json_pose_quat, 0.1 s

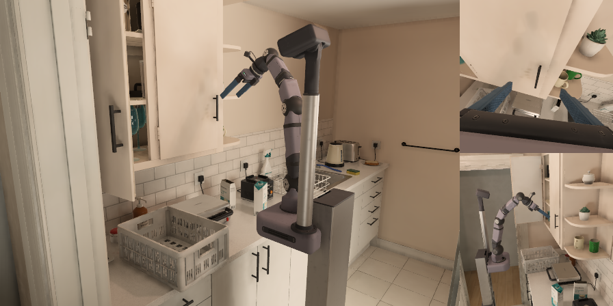R 506 -104 722, 76 10 -64, 14 -99 1, 128. Camera -568 1097 782, 65 -73 -21, -74 -67 0
{"arm": {"position": [0.506, -0.104, 0.722], "rotation": [0.026, -0.903, -0.064, -0.424], "gripper": 0.128}}

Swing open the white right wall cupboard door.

{"arm": {"position": [0.516, -0.103, 0.713], "rotation": [0.022, -0.903, -0.071, -0.423], "gripper": 0.088}}
